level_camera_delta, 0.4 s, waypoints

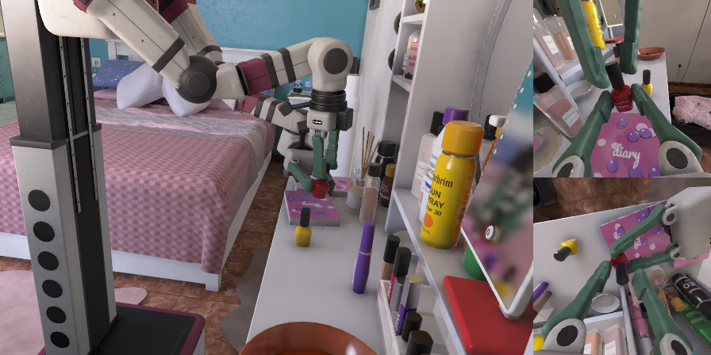R 132 250 758, 8 99 10, 52 -13 84, 34. L 126 294 771, 21 14 -97, -97 -12 -23, 28. Camera 375, 2 35 94, 100 -6 0

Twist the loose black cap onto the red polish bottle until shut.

R500498500494426493500 L498500500498499509472
